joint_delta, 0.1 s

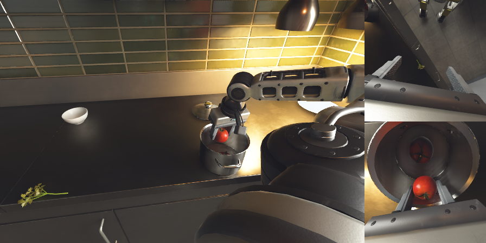R joints 74 118 -88 125 78 -65 46, 256 -507 90, 21 -15 -97, 57 82 0, 53. L joints 148 2 -104 67 148 -104 65, 340 -33 454, 0 0 -100, 0 100 0, 110. Torso joints 475. Camera 93 -70 464, 49 -65 -58, -80 -61 0

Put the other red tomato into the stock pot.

R486478436487448563529499 L500501500503500502501500 T501
